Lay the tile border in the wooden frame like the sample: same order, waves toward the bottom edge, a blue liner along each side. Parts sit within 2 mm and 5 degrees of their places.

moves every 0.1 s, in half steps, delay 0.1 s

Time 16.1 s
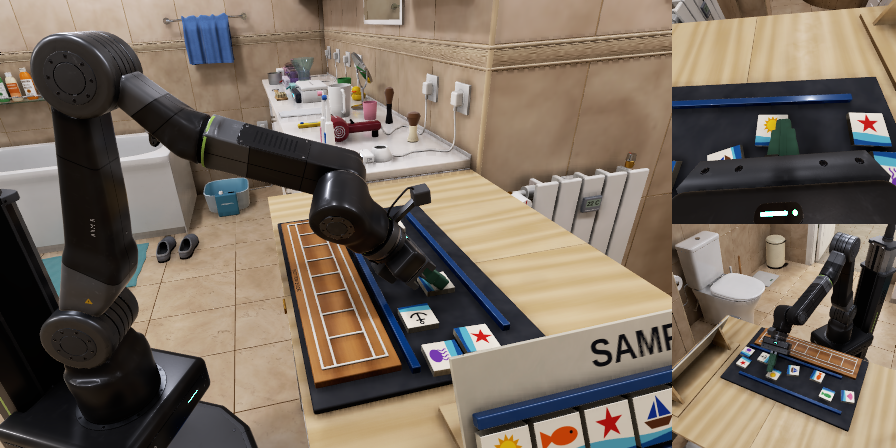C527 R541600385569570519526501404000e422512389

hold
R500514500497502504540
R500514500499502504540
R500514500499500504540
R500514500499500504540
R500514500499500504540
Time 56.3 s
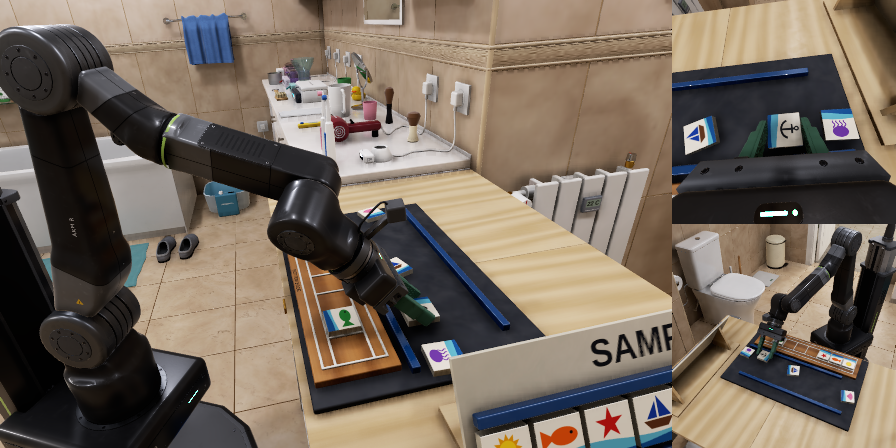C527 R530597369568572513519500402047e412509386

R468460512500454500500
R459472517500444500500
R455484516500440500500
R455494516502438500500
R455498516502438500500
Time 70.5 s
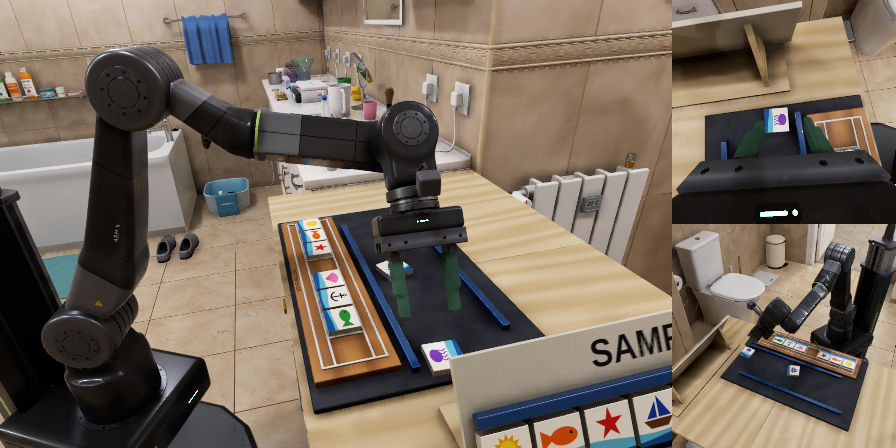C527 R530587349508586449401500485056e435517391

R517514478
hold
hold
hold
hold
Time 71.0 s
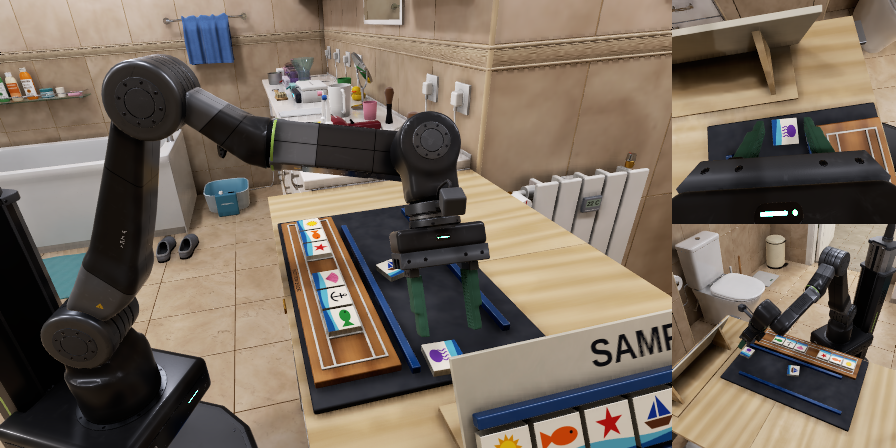C527 R534590345507586450401500485056e441520389

hold
R498498502
R498496502
hold
R498498502
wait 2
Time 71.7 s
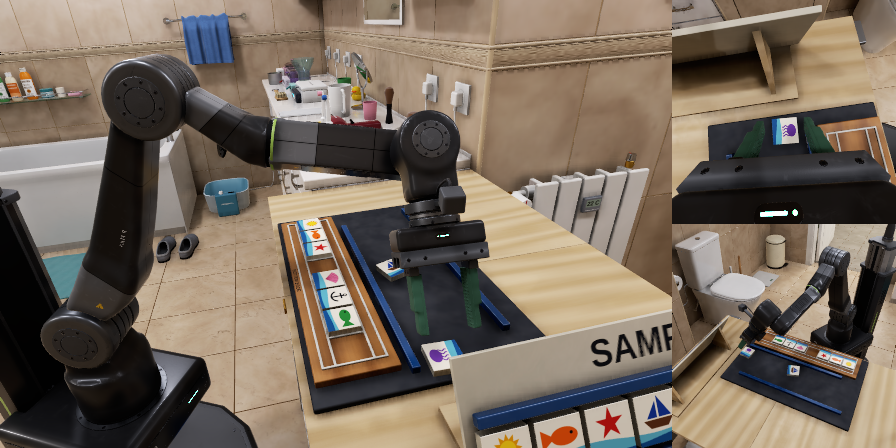C527 R534589346507586450401500485056e441520389

R502520498503500478500
R504540499508500459500
R498534500508498457500
R494520501504498466500
R494512501503500480500
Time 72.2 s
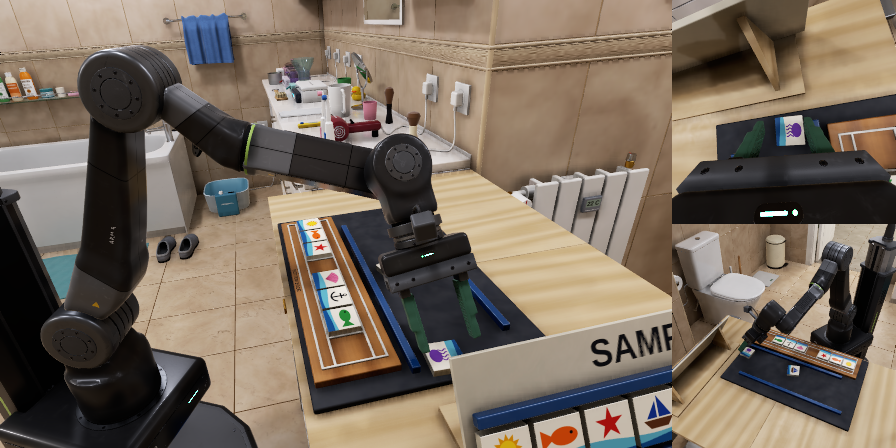C527 R534595346523585453403519486056e433516389

R498510500
R498508500
R496506499500500502500
R496508499497500520500
R502516500495500540500
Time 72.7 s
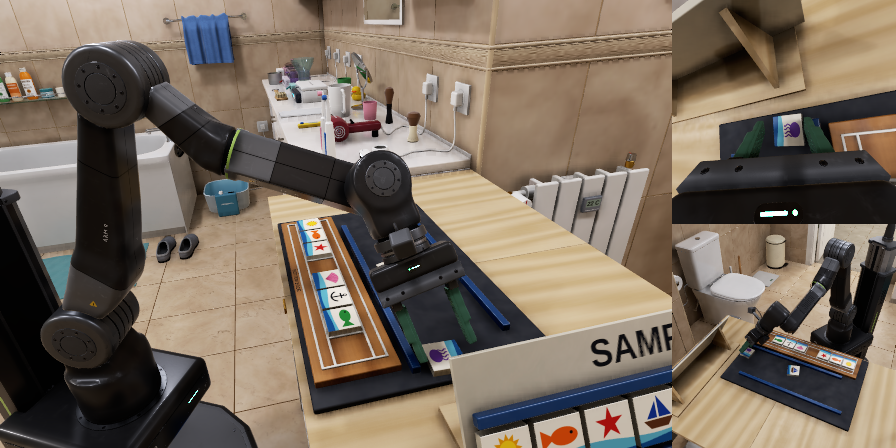C527 R534598346533582454406530486056e431515388

R504520501494500542500
R502516500496500534500
R498506500497500520500
R498502500499500508460
R498498500498500500460
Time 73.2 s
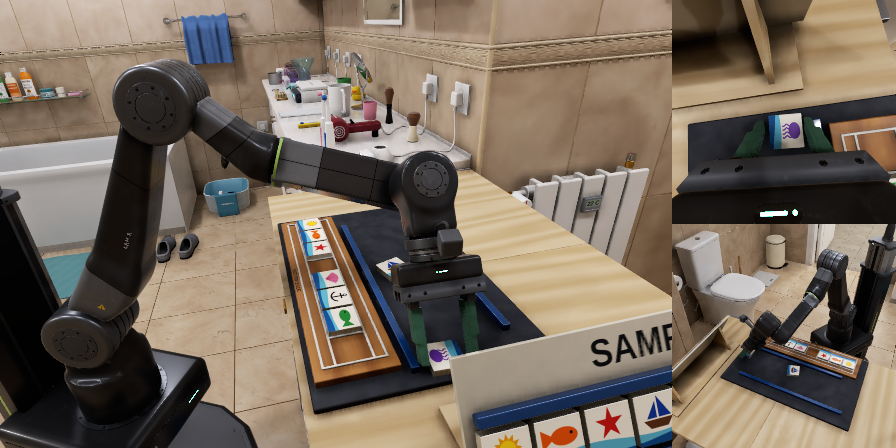C527 R534602346508587451401500485056e444522389

R498498500498500498460
R498498500500500500500
R498498500500500500460
R498498500500500500490
R498498500500500500490
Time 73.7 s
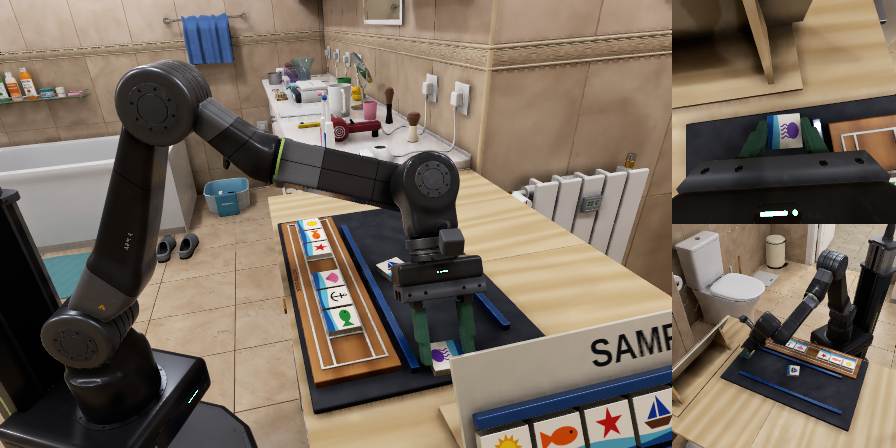C527 R534602346507586450401500485047e444522389

R498498500500500500490
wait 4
R498476500
R498452500500498500500
R494442501500484500500
R490450503500470500500
R486460502500456498500
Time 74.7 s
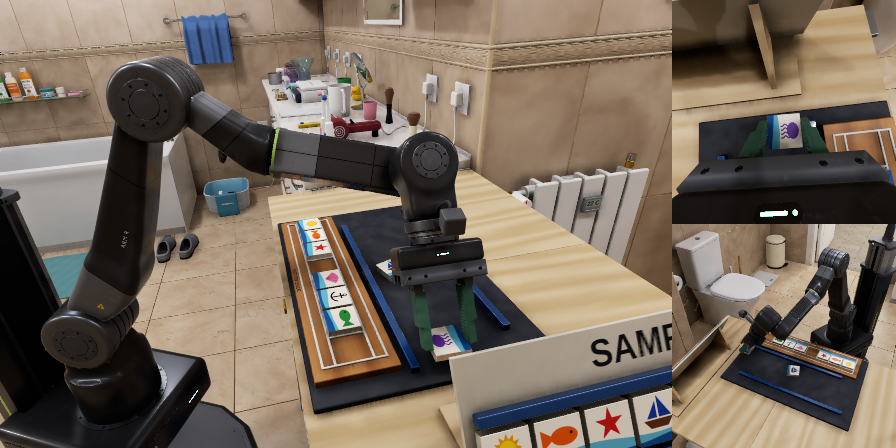C527 R534596346508587451401500483047e441520389

R483472504500444500500
R481484506500440500500
R481494506500440500500
R481498506500440500500
R481498506502438500500
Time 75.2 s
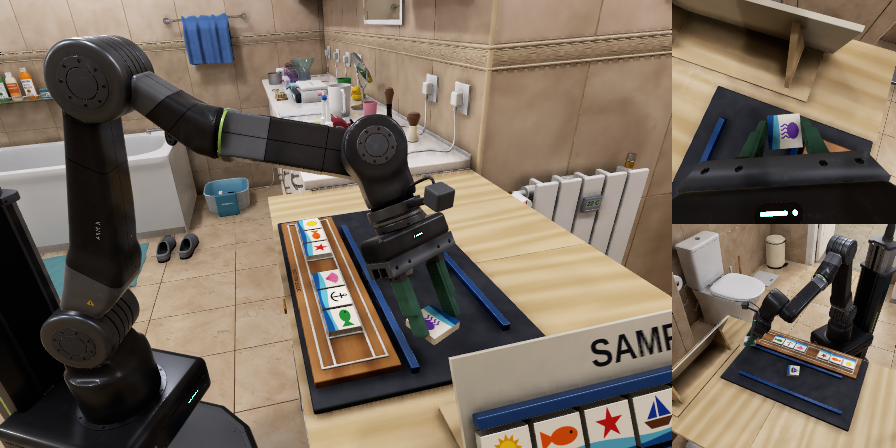C527 R530588347532586461424500435047e425513388

R479498505502438500500
R479498507500440500500
R479498507500440500500
R479498507500440500500
R479498507500438500500
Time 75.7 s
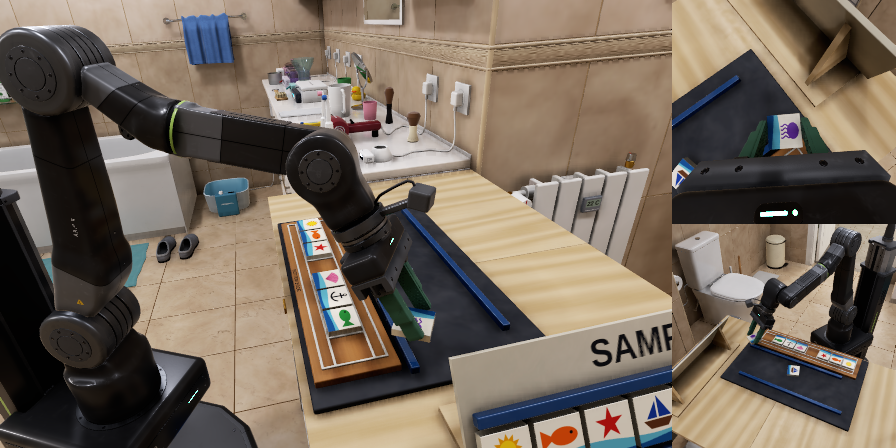C527 R525588349548587486471500404047e413510386

R479498507500438500500
R477498507500438500500
R477500507500438500500
R477498507498438500500
R477498509498440500500
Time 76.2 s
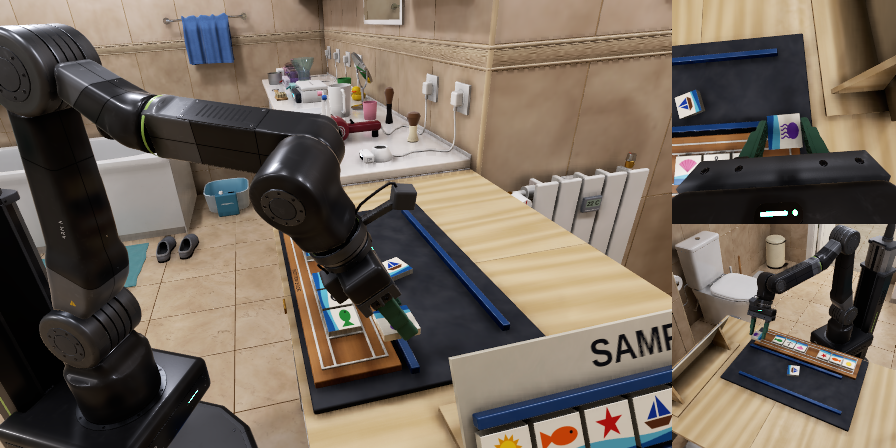C527 R519588351548586514528500404047e411509382

R475498509500440500500
R475500507500438502500
R475500505500438502500
R475500505500440500500
R475500507500440500500
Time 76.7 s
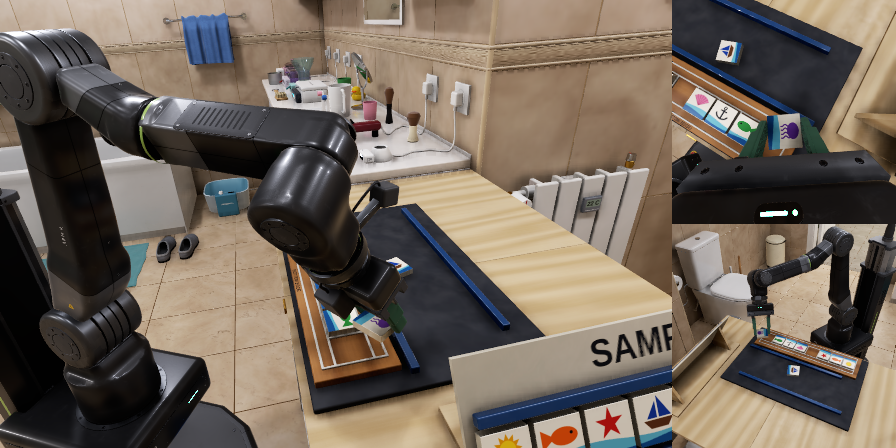C527 R513588353533587537575500434047e417511378

R473498506500438500500
R473498505500438500500
R473500505500440500500
R475510505500442500500
R477520505500446500500
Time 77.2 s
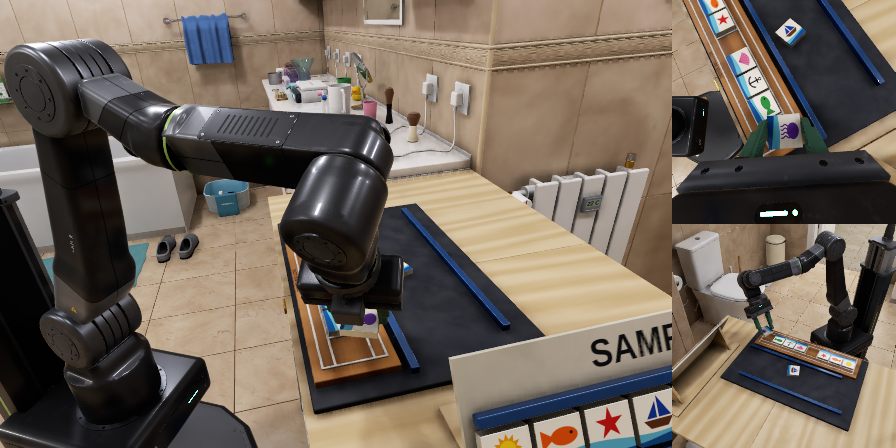C527 R506588354508587549599499486047e425514373

R481526504500458500500
R486526502500470500500
R490516501500484500500
hold
hold
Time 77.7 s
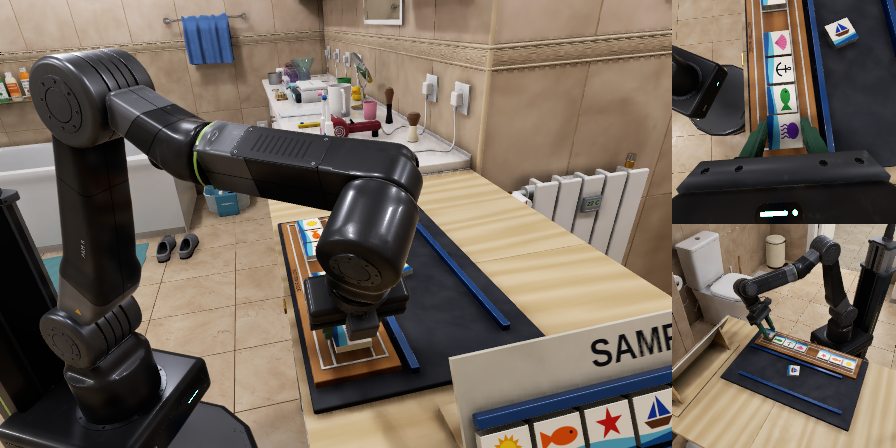C527 R502594354490586549598500520047e431517372

R500498502500500500500
R500502502
R498510500
R498518500
R498522500
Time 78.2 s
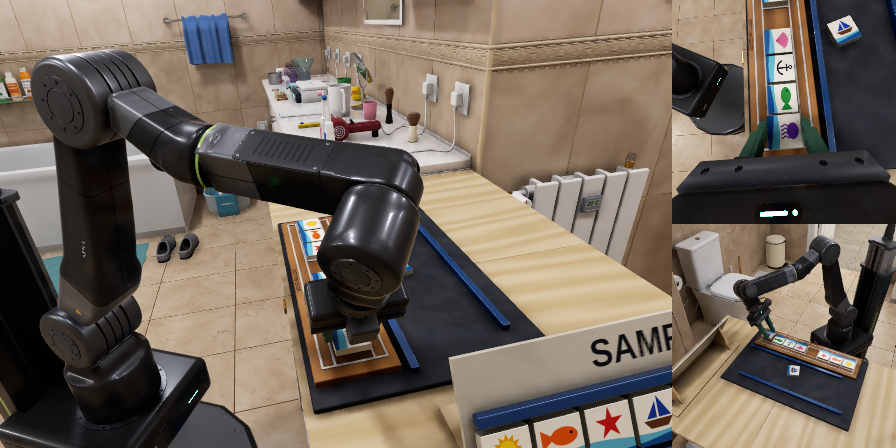C527 R502595354490586549598500521047e432517372

R498518502
R498508502
hold
hold
R500500500500500500510
R500500500500500500509
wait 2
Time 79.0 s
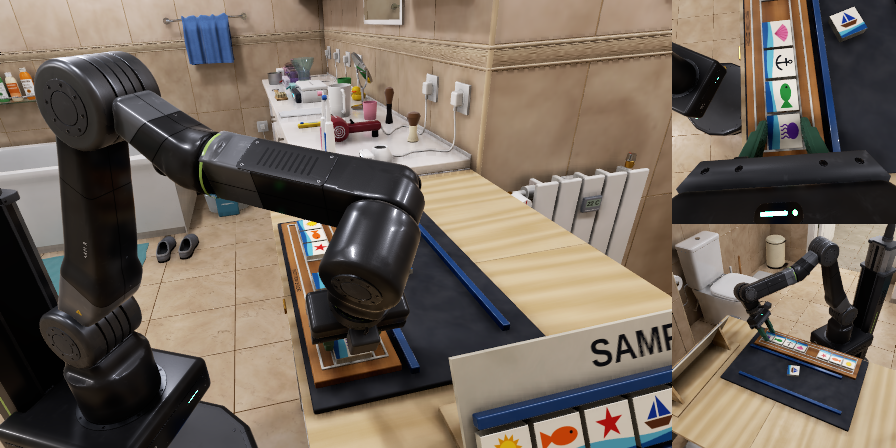C527 R502599354490586549598500521047e433518371

hold
hold
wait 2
R498476502
R499452504500502500500
R507444521502514500500
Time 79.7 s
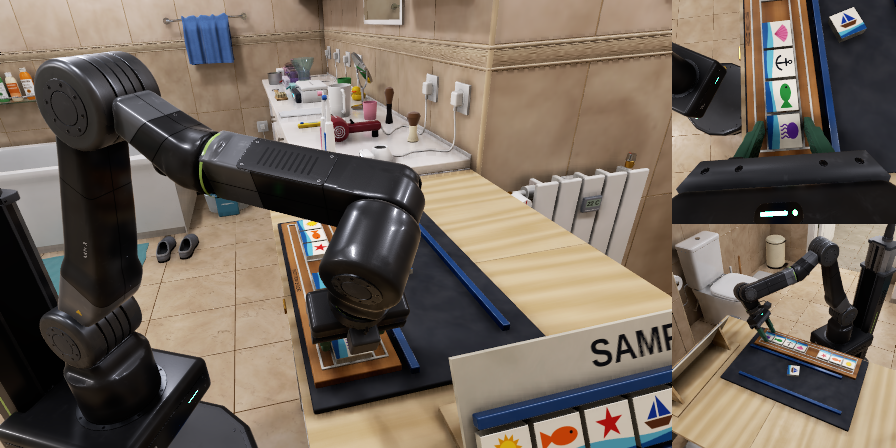C527 R502598354490586549598500521056e432517372

R517450541504528501500
R525464558508542501500
R531480571510552499500
R536492577510556499500
R536496577510556497500
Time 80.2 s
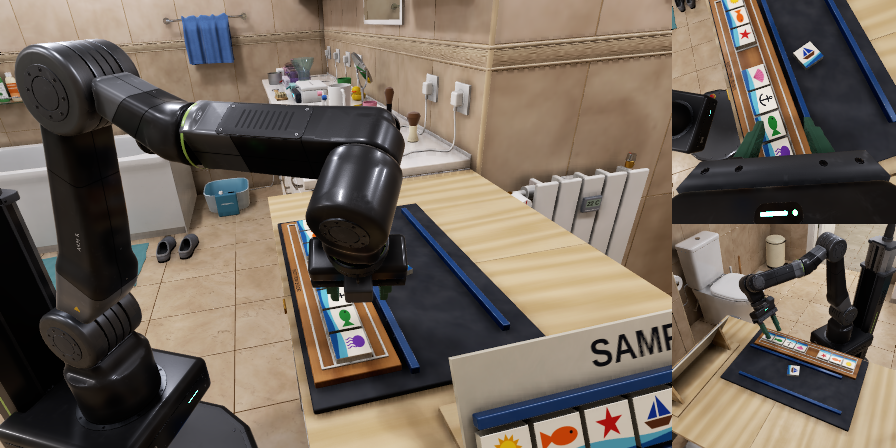C527 R508587366505584554600500491056e425514377

R534498575511556495500
R532498575509556495500
R532498575509558493500
R533498573509558493500
R531498571507554493500
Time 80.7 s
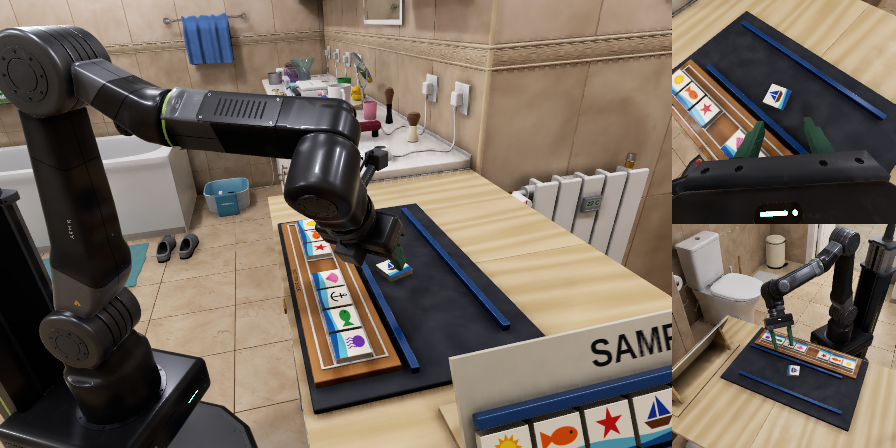C527 R517587387536578551581500442056e412509385

R530500564505550493500
R523508552505540493500
R517516539503530494500
R510512519501516496500
hold
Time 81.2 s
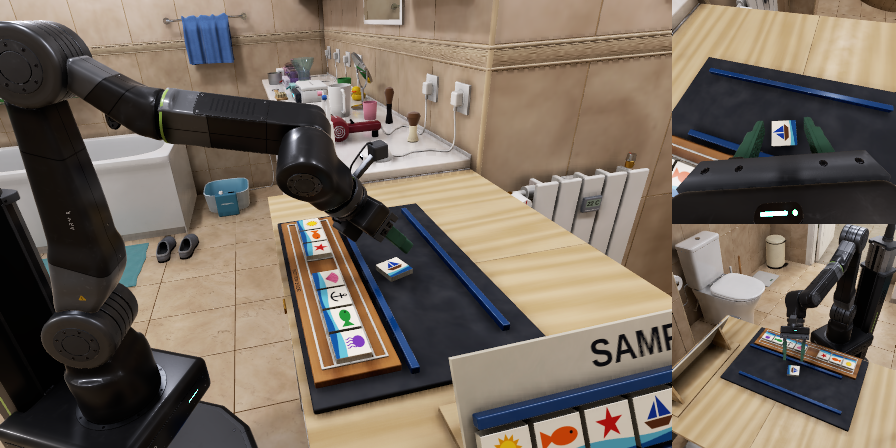C527 R525588402558573535551500414056e405508391

hold
R498500500500500500500
hold
hold
R498526500
R498552500
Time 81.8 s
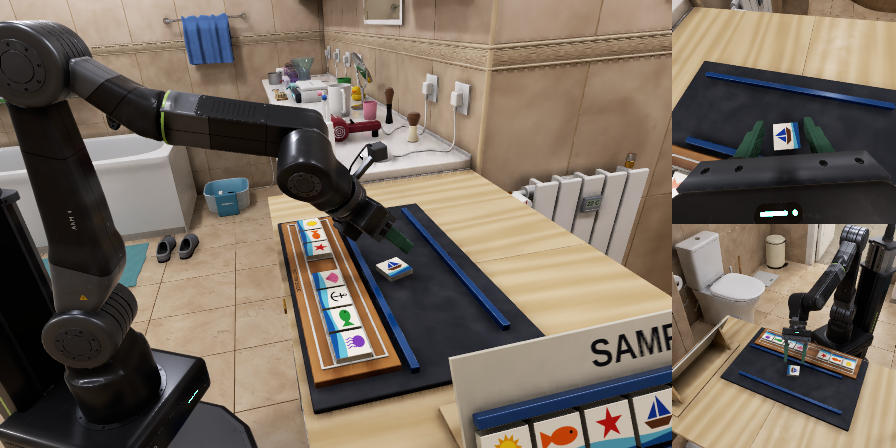C527 R525589403560573534549500413056e405508391

R500552500
R500536500
R498526500
R498520498
R498512498
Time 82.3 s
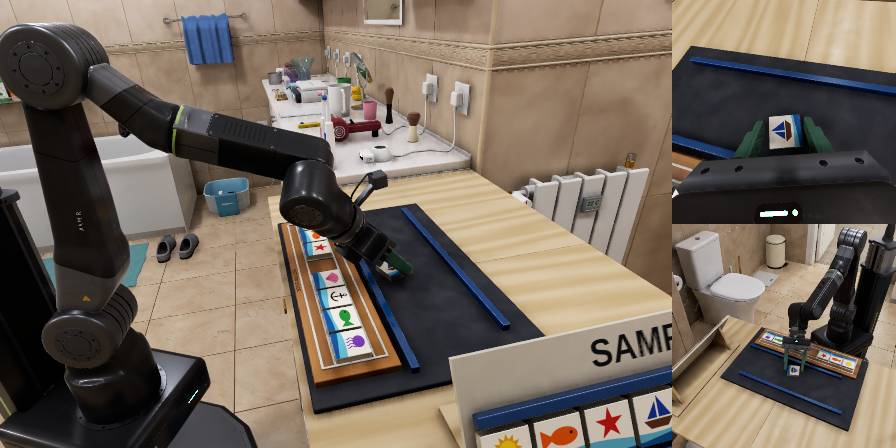C527 R525601403559573534549500413056e410509391

hold
hold
R498498500500500500460
R498498500500500500460
R498498500500500500460
R498498500500500500460
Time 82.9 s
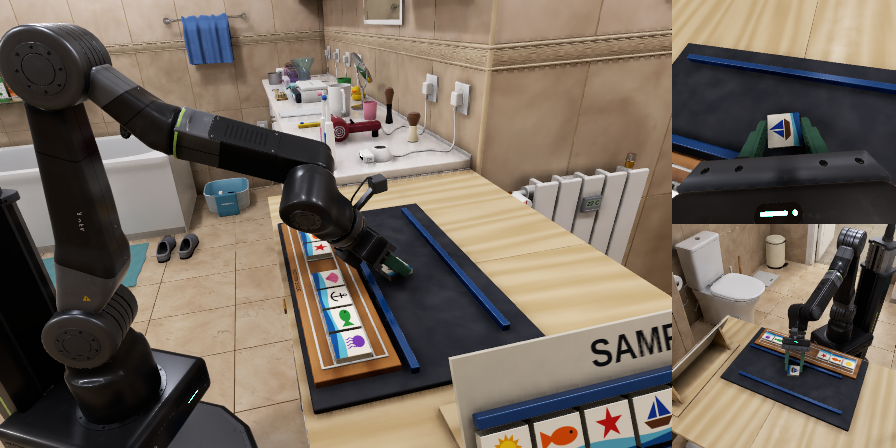C527 R525602403560573534549500413047e411509391

R500498500500500500490
R500500500500500500490
R498500500500500500490
hold
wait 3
R500476500
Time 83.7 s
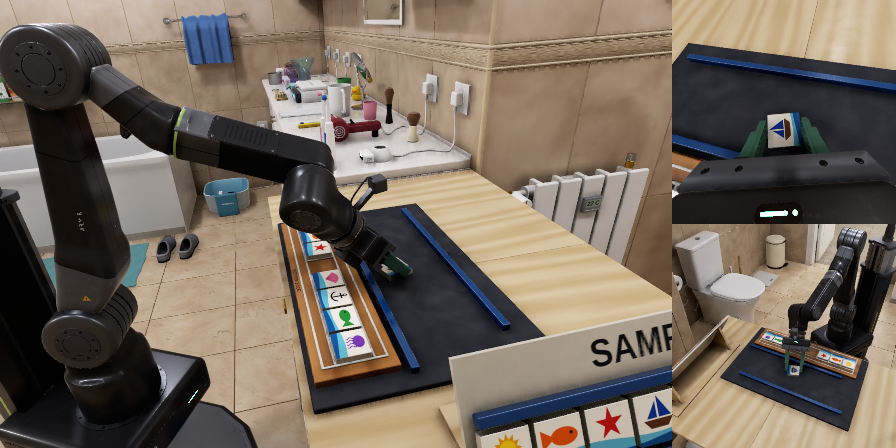C527 R525602403560573534549500413047e411509391

R498452500500502500500
R490444499500514500500
R482448500500526500500
R476460501500538500500
R474474499500546500500
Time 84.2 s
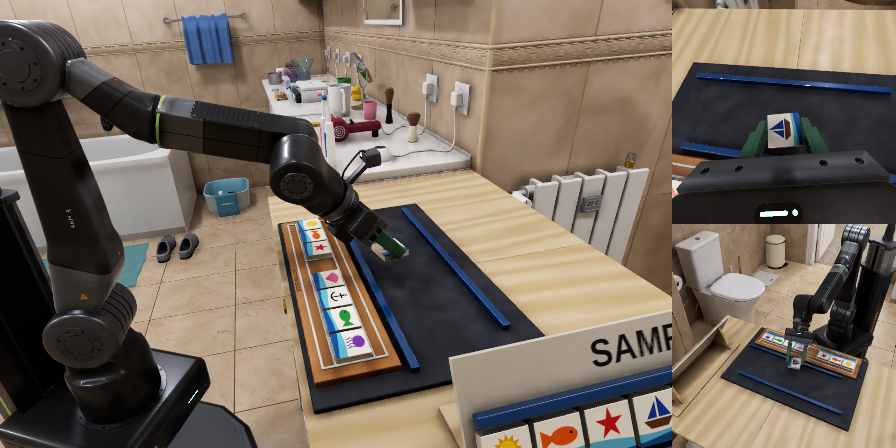C527 R522590403563573525537500407047e403508391

R474486499500548498500
R472494498500548498500
R472496500500548498500
R470498500500552498500
R468500498500554498500
